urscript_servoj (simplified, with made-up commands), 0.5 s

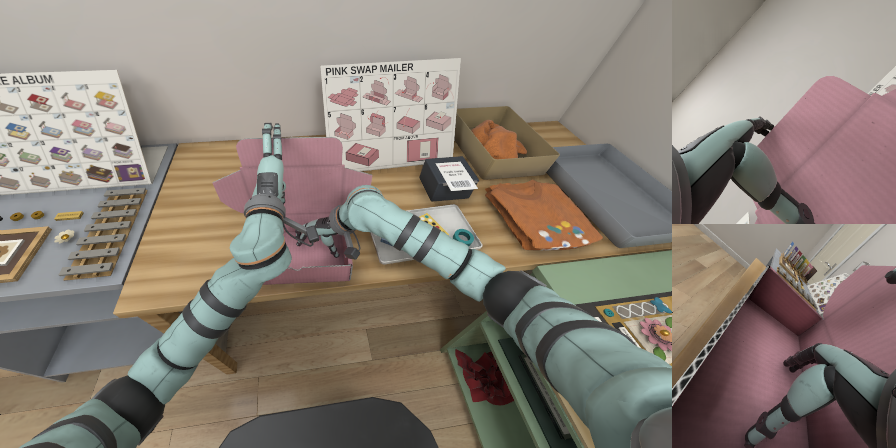R joints 47 27 -41 86 76 -70 2, 520 -29 792, 2 4 -100, 46 89 4, 81, tips 15 -11 103, 18 88 105, 3 89 105. L joints 34 12 -35 109 -32 -60 75, 578 34 1008, 88 -7 -47, -47 3 -88, 81, tips 13 31 89, 18 -110 90, 4 -110 91. Torso joints 231. Base. Head -8 43. Camera 144 -12 1349, 62 -10 -78, -14 -99 2
right: servoj([0.8239, 0.4742, -0.7227, 1.5084, 1.3182, -1.2182, 0.0406])
right: rq_move(0)
right: set_thumb([0.015, -0.011, 0.103])
right: set_index([0.018, 0.088, 0.105])
right: set_middle([0.003, 0.089, 0.105])
left: servoj([0.5962, 0.2051, -0.6083, 1.9051, -0.5619, -1.0478, 1.3054])
left: rq_move(0)
left: set_thumb([0.013, 0.031, 0.089])
left: set_index([0.018, -0.110, 0.090])
left: set_middle([0.004, -0.110, 0.091])
set_torso([0.231])
set_base([0.000, 0.000, 0.0000])
set_head([-0.1402, 0.7525])

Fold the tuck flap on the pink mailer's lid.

right: servoj([0.8104, 0.4710, -0.7209, 1.4931, 1.3176, -1.1948, 0.0049])
right: set_thumb([0.013, -0.009, 0.104])
right: set_index([0.017, 0.088, 0.105])
left: servoj([0.5819, 0.2179, -0.6161, 1.8828, -0.6116, -1.0105, 1.3472])
left: set_middle([0.004, -0.111, 0.091])
set_base([0.000, 0.000, 0.0003])
